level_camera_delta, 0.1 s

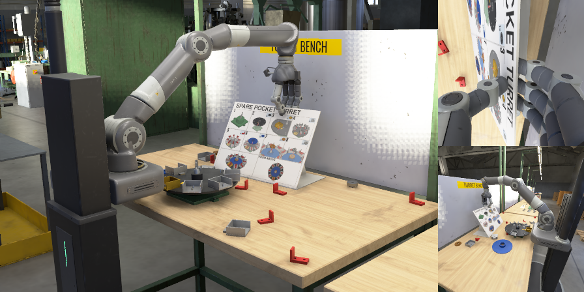R 244 334 1986, -3 100 -2, 73 3 69, 2, tips 0 -16 174, 30 8 178, 0 9 178, -30 10 179. Base. Camera 1450, -1 23 97, 100 3 0

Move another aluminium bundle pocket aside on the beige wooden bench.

R500501500500500500507t500495500i500503499m500503499r500503499 B500500500
